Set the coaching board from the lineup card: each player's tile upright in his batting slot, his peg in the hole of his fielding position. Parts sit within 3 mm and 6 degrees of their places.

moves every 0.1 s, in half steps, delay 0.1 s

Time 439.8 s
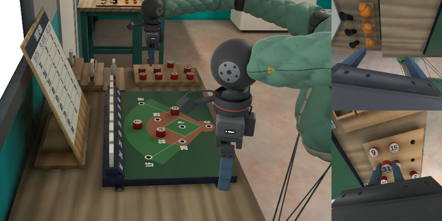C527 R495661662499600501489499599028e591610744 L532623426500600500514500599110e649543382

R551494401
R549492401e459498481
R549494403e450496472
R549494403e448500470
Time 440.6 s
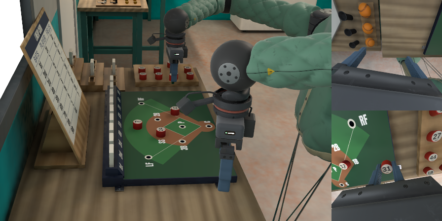C527 R516659618499600501489499599028e570609732 L532623426500600500514500599110e649541382

R551494403
R551494403498502498500
R551492401
R551494403
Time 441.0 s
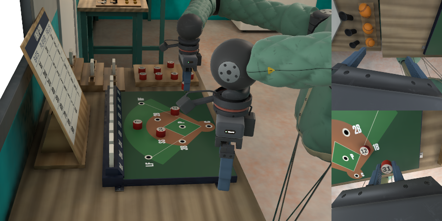C527 R527658596500600500490500600028e554609718 L532623426500600500514500599110e649542383

R549494405e426498420
R549496405e426494414
R544498413e434504417
R539502427e446506422
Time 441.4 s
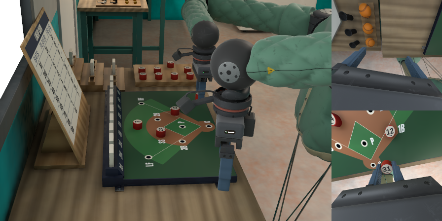C527 R537658575500600500490500600028e538609700 L532624426500600500514500599110e649543383

R532502440e457504435
R525508456
R516512473
R507512490
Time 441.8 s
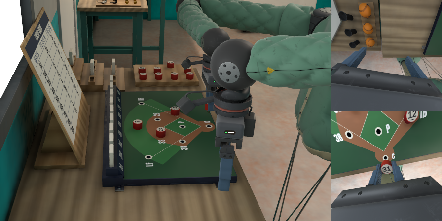C527 R542660564500600500490500600028e531610689 L532623426500600500514500599110e648541382

R504510498
R502508502
hold
hold
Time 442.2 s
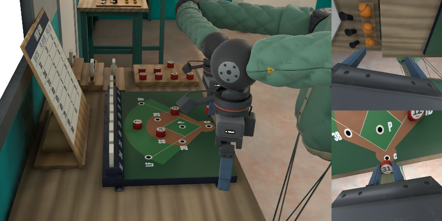C527 R542662564500600500490500600028e531611689 L532623426500600500514500599110e649541382

hold
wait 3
R504498502
hold
hold
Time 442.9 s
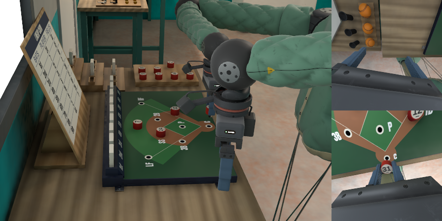C527 R543662564500600500490500600028e531611689 L532623426500600500514500599110e649541382

R502496502
R502498502
R502510502
R504524502
R504532502
R502536502
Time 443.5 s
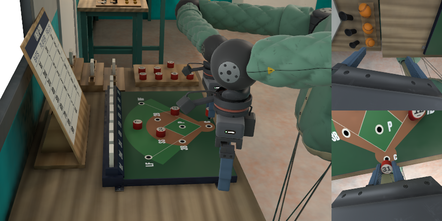C527 R543666564500600500490500600028e531614689 L532623426500600500514500599110e649541382

R502532502
R502526502
R504520502
R502512500
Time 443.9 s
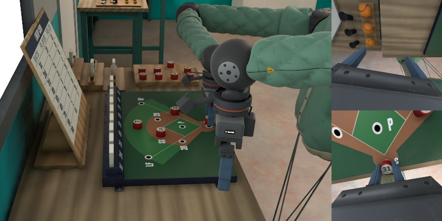C527 R543673564500600500490500600028e532619689 L532623426500600500514500599110e649541382

R502506500
hold
R502498502
hold
R502498502500500500518
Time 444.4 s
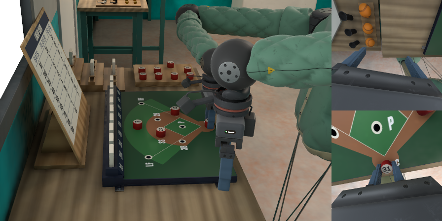C527 R543675564500600500490500600028e532619689 L532623426500600500514500599110e649541382

hold
hold
hold
hold
R502494500
